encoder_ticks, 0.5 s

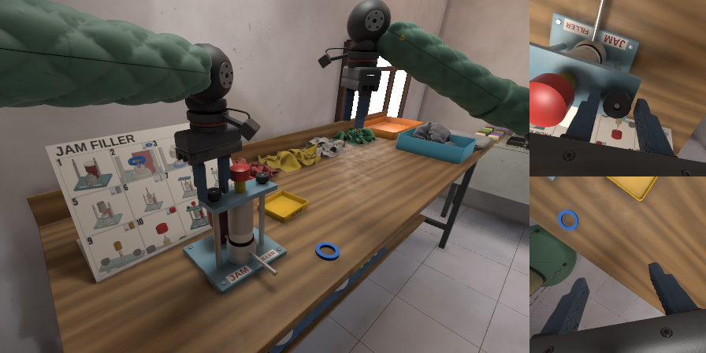R joints 33 43 -31 117 -121 116 173, 673 -291 302, 0 0 -100, 79 -61 0, 69. L joints 71 36 -89 104 72 -84 -106, 727 83 206, 0 0 -100, -9 100 0, 39. Torso joints 888. Base. Camera 330 309 443, 68 -61 -42, -66 -75 2
2425,2535,1700,3385,666,3365,4019,69,2851,2460,1036,3232,2864,1097,843,39,888,0,0,2048

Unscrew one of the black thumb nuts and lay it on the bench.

2425,2535,1700,3385,666,3365,4019,69,2850,2460,1036,3233,2862,1096,844,0,888,0,0,2048
